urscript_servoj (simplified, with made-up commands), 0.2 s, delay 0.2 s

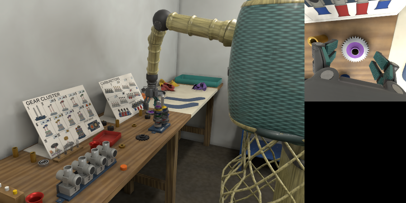R joints 104 15 -33 82 54 -37 -39, 689 -650 45, 0 1 -100, -52 -85 0, 97. Torso joints 830. Base. Camera 247 1049 601, 24 -93 -28, -97 -25 2
servoj([1.8173, 0.2602, -0.5808, 1.4284, 0.9366, -0.6437, -0.6791])
rq_move(33)
set_torso([0.830])
set_base([0.000, 0.000, 0.0000])

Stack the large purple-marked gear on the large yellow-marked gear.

servoj([1.7890, 0.2721, -0.5626, 1.4065, 0.9389, -0.6300, -0.6779])
